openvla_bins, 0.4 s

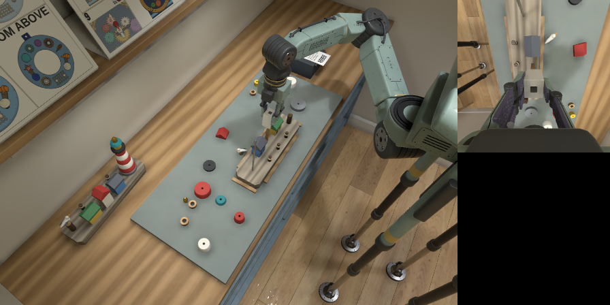R 133 -122 1063, 0 57 82, -83 -46 32, 31. Base. Camera 977, -1 -57 -82

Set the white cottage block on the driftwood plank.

127 137 134 127 127 126 41 128 128 128
